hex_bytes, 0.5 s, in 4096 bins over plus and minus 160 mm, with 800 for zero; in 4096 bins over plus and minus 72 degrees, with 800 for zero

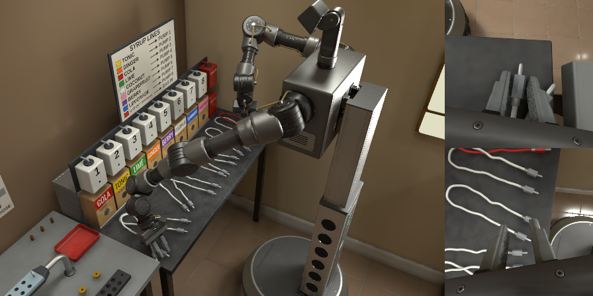R 125 1088 1614, 7 90 43, 99 0 -15, 28. L -208 1279 969, 44 83 -35, -62 0 -78, 24. Camera 1295, 1 62 78, 100 -1 0

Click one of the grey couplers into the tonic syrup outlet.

800800800800800800BE77C98097D5800800800FFF
